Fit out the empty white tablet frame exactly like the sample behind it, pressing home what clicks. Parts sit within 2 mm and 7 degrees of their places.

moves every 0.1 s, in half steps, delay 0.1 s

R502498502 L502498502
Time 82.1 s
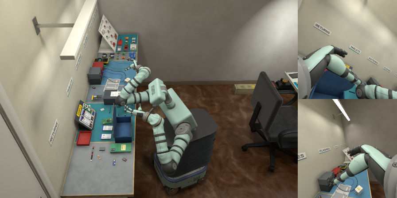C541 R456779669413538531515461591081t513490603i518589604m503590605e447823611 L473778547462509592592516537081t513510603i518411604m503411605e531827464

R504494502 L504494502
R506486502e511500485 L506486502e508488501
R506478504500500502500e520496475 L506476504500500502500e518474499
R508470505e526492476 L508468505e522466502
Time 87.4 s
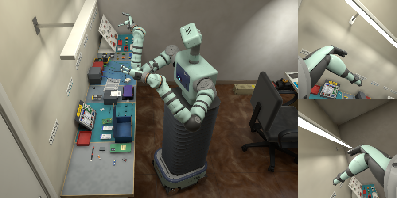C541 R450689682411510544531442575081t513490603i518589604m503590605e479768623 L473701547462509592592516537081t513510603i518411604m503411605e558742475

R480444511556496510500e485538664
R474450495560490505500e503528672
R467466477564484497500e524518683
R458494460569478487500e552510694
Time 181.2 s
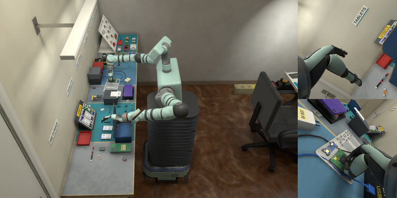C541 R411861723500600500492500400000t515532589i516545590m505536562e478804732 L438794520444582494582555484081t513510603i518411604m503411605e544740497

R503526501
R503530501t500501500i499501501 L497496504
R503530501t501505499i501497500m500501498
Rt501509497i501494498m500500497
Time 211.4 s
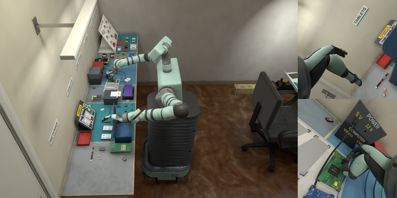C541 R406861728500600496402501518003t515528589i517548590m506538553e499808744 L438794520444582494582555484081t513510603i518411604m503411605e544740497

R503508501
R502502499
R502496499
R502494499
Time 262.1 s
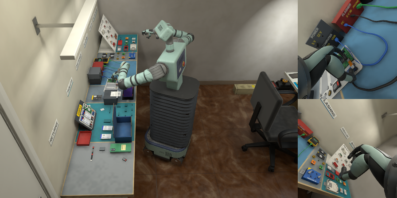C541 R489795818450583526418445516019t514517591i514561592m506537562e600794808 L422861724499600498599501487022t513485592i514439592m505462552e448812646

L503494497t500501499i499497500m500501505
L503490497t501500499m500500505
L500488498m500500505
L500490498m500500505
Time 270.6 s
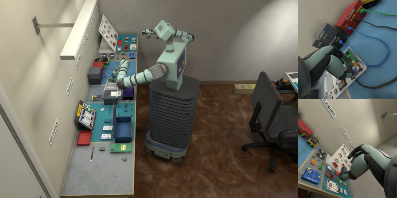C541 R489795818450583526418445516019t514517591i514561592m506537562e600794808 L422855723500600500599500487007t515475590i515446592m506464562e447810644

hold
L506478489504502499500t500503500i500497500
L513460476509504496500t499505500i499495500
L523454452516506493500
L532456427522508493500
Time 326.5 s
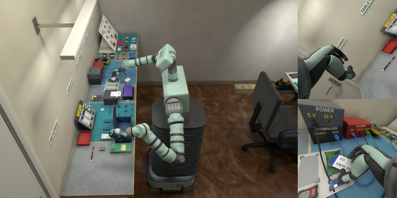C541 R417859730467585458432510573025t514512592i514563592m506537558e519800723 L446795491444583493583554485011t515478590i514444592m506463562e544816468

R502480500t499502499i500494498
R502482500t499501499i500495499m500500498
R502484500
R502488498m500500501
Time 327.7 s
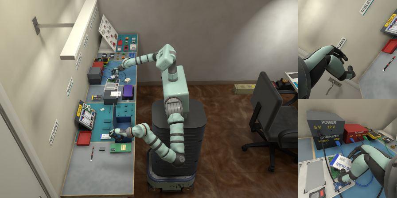C541 R416852726463585463436506577026t513511591i514562592m506537556e520796725 L446795491444583493583554485011t515478590i514444592m506463562e544816468

R491500459505530507500
R491502461503532506500
R493504465502534504500
R494502467502536502500
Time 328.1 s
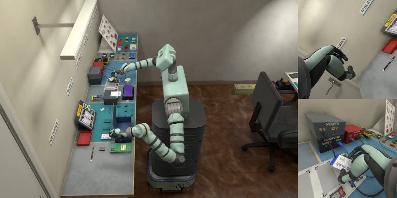C541 R414853718452584475455501589026t513511591i514562592m506537556e519806722 L446795491444583493583554485011t515478590i514444592m506463562e544816468

R492502469500534502500
R494504472500534500500
R495504474502534498500e461536461
R495506476502534498500t499503499i500494498e459534459
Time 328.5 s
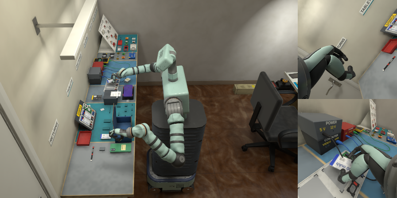C541 R412854712446584490481500598026t513511591i514562592m506537556e513816714 L446795491444583493583554485011t515478590i514444592m506463562e544816468

R495508478502532498500i501494498
R496510482502528498500m500500499e465540448
R498508486502524498500e473540445
R501508492500518498500e482532456
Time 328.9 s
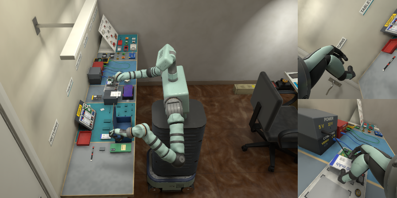C541 R411856708447585503504499600026t513511592i514562592m506537556e505824704 L446795491444583493583554485011t515478590i514444592m506463562e544816468

R501506496500510498500m500500499e488520471
R502504498
R502502500500504500500e496512484
Re497514480
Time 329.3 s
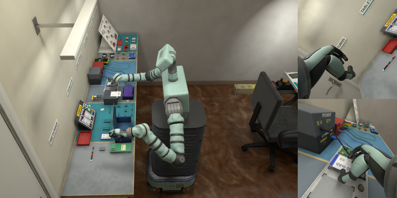C541 R410858707448585507511499599026t513511592i514562592m506537555e503830697 L446795491444583493583554485011t515478590i514444592m506463562e544816468

hold
hold
hold
R500502500
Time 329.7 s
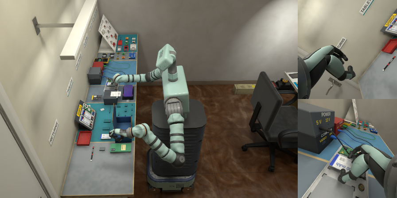C541 R411858707449585507512499599026t513511592i514562592m506537555e503831695 L446795491444583493583554485011t515478590i514444592m506463562e544816468

R500506500498500500500
R500506500
R502506500
R502504500
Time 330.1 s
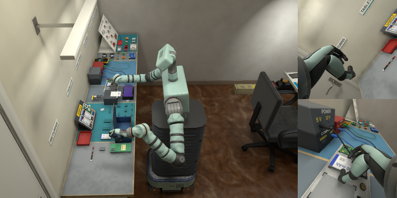C541 R410860707449585506512500599026t513511592i514562592m506537555e503831695 L446795491444583493583554485011t515478590i514444592m506463562e544816468

hold
R502498500
hold
R502498502
hold
Rt499503499i500495498m500500499
R502498500t500501500i500498500m500500499
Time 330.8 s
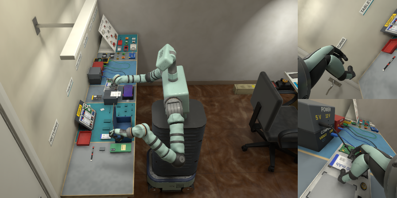C541 R410861707449586506512500599026t513511592i514562592m506537555e503831695 L446795491444583493583554485011t515478590i514444592m506463562e544816468

R502500500t500499500i500501500m500500501
Rt500498500m500500501
Rt500497500i500503500
Rt500497500i500503500
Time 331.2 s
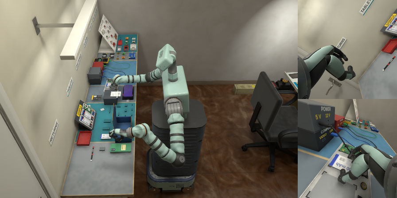C541 R410861707449585506512500599027t513510592i514563592m506537555e503832695 L446795491444583494583554485011t515478590i514444592m506463562e544816468

R502496500t500499500i500504500m500500502
R502492500t500502499i499503500m500499504
R502488502m500500505
R506482501t500502499m500500505
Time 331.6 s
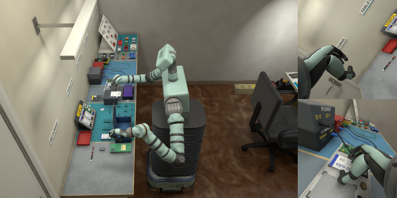C541 R410861707449586506512500599030t513509592i514567592m506537557e503832695 L446795491444583493583554485011t515478590i514444592m506463562e544816468

R512478500
R518476498
R520474497e513514490
R516480498e510518485
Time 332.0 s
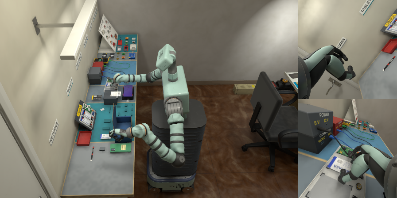C541 R413856707448585506512500599029t513511591i513567592m506537562e505833694 L446795491444583493583554485011t515478590i514444592m506463562e544816468

R510488499e504512487
Re501506492
R502496502
hold
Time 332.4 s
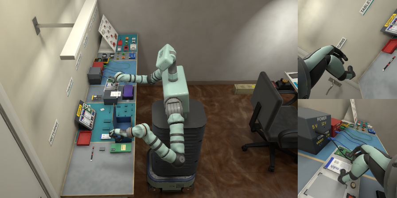C541 R415854707449586506512500599029t513511591i513567592m506537562e506835693 L446795491444583493583554485011t515478590i514444592m506463562e544816468

hold
R502482498502498502500t500503500i500497500
R501466494506496501500t501506500i501495500
R498456488514490500500i501495500
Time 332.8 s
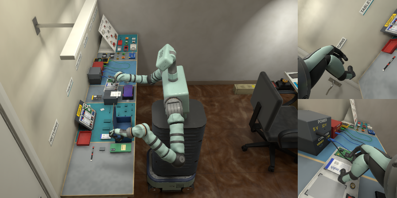C541 R415851706448585507510498599025t513513591i513565592m506537562e506835693 L446795491444583493583554485011t515478590i514444592m506463562e544816468

R496450480520484499500t500500499i500499499
R495444476522480497500t500502499i500497499m500500499e490484515
R493440473524476497500t500501500i500499500m500500501
R493440473524472497500t499499500i500498500m499500500
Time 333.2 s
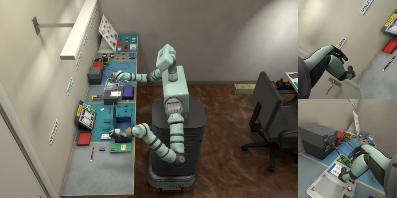C541 R413839701448584514495481598020t514516590i514562591m506537562e504832695 L446795491444583493583554485011t515478590i514444592m506463562e544816468

R492442471524472497500t500499500i500500501m500500501
R492442471522472497500t500501500e487470524
R492442471522470495500e487466528
R492444471520468496500e487466528
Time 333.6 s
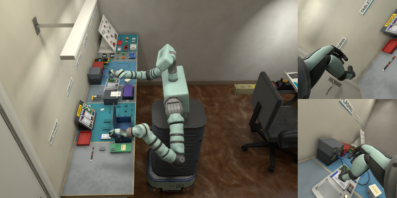C541 R411827694447583517473465589020t513517590i514562592m506537562e501826700 L446795491444583493583554485011t515478590i514444592m506463562e544816468

R492444471518468496500i500500499e489464528
R492444471518468496500e489460526
R492444471518468496500e489458526
R494446469516468496500e489458524
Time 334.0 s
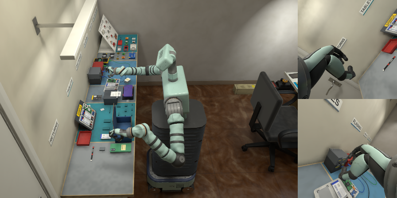C541 R409816688446583516454455576019t513517590i514561591m506537562e499820705 L446795491444583493583554485011t515478590i514444592m506463562e544816468

R494446467514468496500
R492450469512472498500
R494460470508476499500
R498476482504486499500
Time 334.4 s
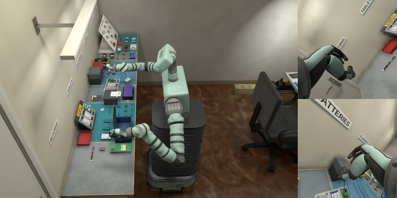C541 R407805680445583512436449557019t513517590i514562591m506537562e496810709 L446795491444583493583554485011t515478590i514444592m506463562e544816468

R501490496502496500500
hold
hold
hold
B501500500
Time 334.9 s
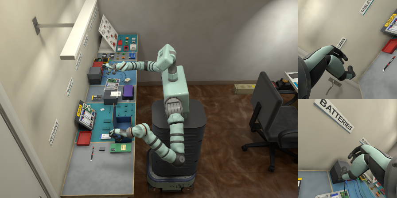C541 R406804680445583512435449556019t513517590i514562591m506537562e496809709 L446795491444583493583554485011t515478590i514444592m506463562e544816468

B509499499
B520497499
B527495499
B522496499
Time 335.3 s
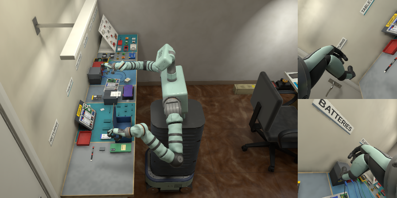C541 R400803681445582512435448556019t513517590i514562591m506537562e489809710 L439795492444583494582555485011t515478590i514444592m506463562e536816469

hold
hold
hold
hold
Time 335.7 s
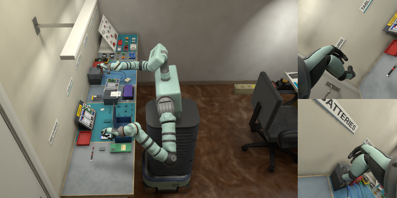C541 R398803681445582512435448556019t513517590i514562591m506537562e487809711 L437794493444583494582555485011t515478590i514444592m506463562e534816470

hold
hold
hold
hold
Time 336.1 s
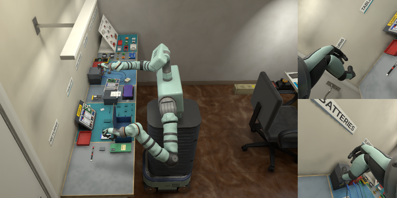C541 R396805681445583512435449556019t513517590i514562591m506537562e486809711 L435795493445583494583554485011t515478590i514444592m506463562e533816469

hold
hold
R501490480504490501500
R497484460508478501500
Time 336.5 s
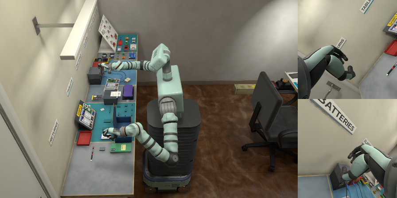C541 R397803680444582511433448553019t513517590i514562591m506537562e486809711 L436795493444583494583554485011t515478590i514444592m506463562e534816469

R498482454512472500500
R500484456514470502500
R503488457514468502500
R503490459514466502500
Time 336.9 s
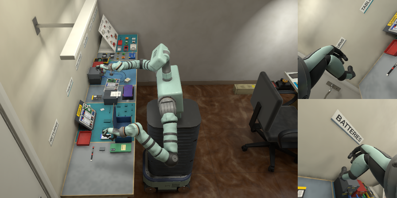C541 R396800669442581507424443531019t513517590i514562591m506537562e485805712 L436795493444583494583554485011t515478590i514444592m506463562e534816469

R503494461516466502500
R502496466516468502500e504472516
R502498467516468500500
R502500467516468498500
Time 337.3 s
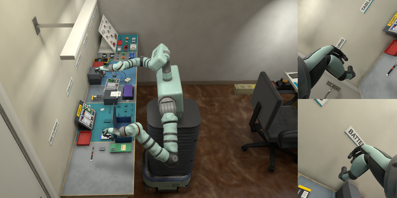C541 R396800662440580503421440507019t513517590i514562591m506537562e486801715 L436795493444583494583554485011t515478590i514444592m506463562e533816469

R502502469516468498500
R502502469516468498500
R502504471516468498500
R503504473516468498500
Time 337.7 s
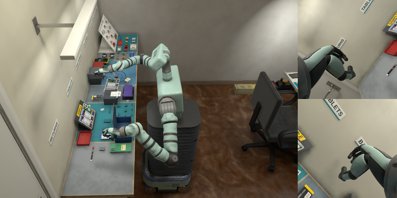C541 R396801654441581499422442477019t513517590i514562591m506537562e486795717 L436795493444583494583554485011t515478590i514444592m506463562e533816469

R502506471516468496500
R502508471517468494500
R503508473517468494500
R503508473515468494500
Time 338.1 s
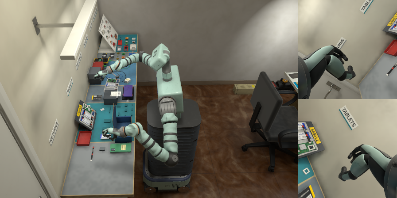C541 R396804648445583496427449454019t513517590i514562591m506537562e485790717 L436795493444583494583554485011t515478590i514444592m506463562e533816469

R503510475515468492500
R503512475515468492500
R503512475515470492500
R503512475515470490500
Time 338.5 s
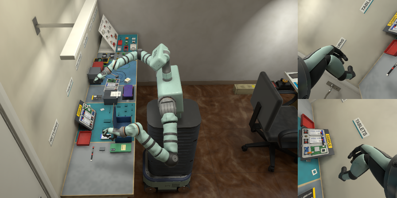C541 R397807641451587493440461430019t513517590i514562591m506537562e480783715 L436795493444583494583554485011t515478590i514444592m506463562e533816469

R501514476515468490500
R501516476515468490500
R503518477515468490500
R503520479515468490500
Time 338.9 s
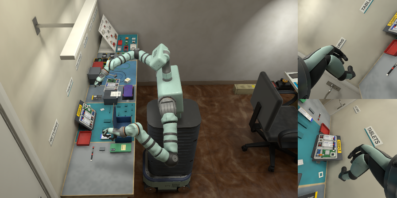C541 R397812636460591493457475414019t513517590i514562591m506537562e474780711 L436795493444583494583554485011t515478590i514444592m506463562e533816469

R503522479513468488500
R503524477513468488500
R503526479513468488500
R503528479510468487500
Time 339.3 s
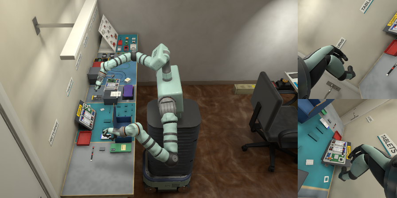C541 R397818631470595494478487403019t513517590i514562591m506537562e468783705 L436795493444583494583554485011t515478590i514444592m506463562e534816469

R504530481510468487500
R504532483511468489500
R504536483509468489500
R504540483508468487500
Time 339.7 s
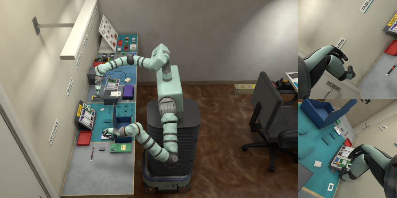C541 R398825628480598494499494400019t513517590i514562591m506537562e463785698 L436795492444583494583554485011t515478590i514444592m506463562e534816469

R504546485508468487500
R505552489508468487500
R507560491506468487500
R507566493507470489500
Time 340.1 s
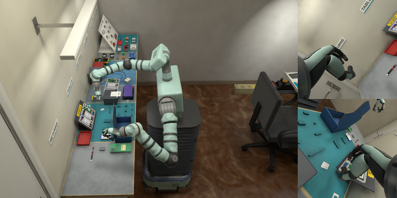C541 R399836624492600496524498403019t513517590i514562591m506537562e457790686 L436795492444583494583554485011t515478590i514444592m506463562e534816469

R508568497505474491500
R508564501505478493500
R506546503503484496500
R504524503502492498500
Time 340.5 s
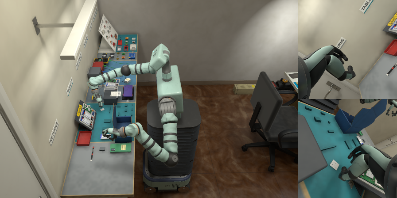C541 R400851624500600499542499409019t513517590i514562591m506537562e454796674 L436795492444583494583554485011t515478590i514444592m506463562e534816469

R504512503
R503506504502498500500
R502502502
hold
